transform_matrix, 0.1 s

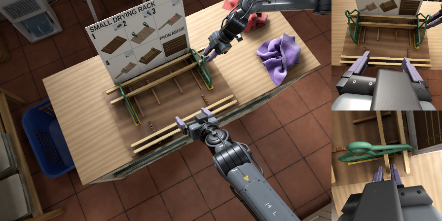R 580 37 951, 21 38 -90, 87 -49 0, 24. L 484 367 1090, 57 -32 -76, -57 -82 -9, 94. Base. Camera 451 585 1880, 15 -23 -96, -83 -56 0
right matrix: 0.440 0.874 0.207 0.580 0.787 -0.486 0.379 0.037 0.432 -0.004 -0.902 0.951; gripper: 0.024
left matrix: 0.587 -0.572 0.573 0.484 -0.485 -0.815 -0.317 0.367 0.648 -0.092 -0.756 1.090; gripper: 0.094
base: 0.000 0.000 0.000

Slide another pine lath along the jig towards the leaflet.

right matrix: 0.443 0.874 0.200 0.549 0.789 -0.486 0.375 0.050 0.425 -0.008 -0.905 0.969; gripper: 0.018
left matrix: 0.587 -0.572 0.573 0.484 -0.485 -0.815 -0.316 0.367 0.648 -0.092 -0.756 1.090
